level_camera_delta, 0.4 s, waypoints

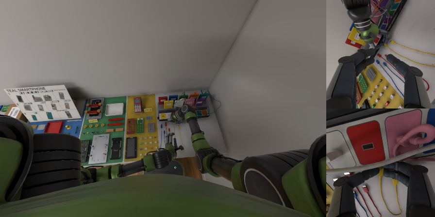R 100 948 374, 0 100 1, 100 0 -2, 5, tips 0 -11 129, 12 11 130, -12 12 131. L 68 800 205, 20 51 83, 47 70 -54, 26, tips 0 22 146, 12 -21 147, -12 -21 147. Base. Head 3 62. Camera 953, 0 88 47, 100 0 0

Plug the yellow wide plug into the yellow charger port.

R500484496500500500495t500502499i500499499m500497499 L500500500500500500501t500500500i500500500m500500500 B500500500 E500500
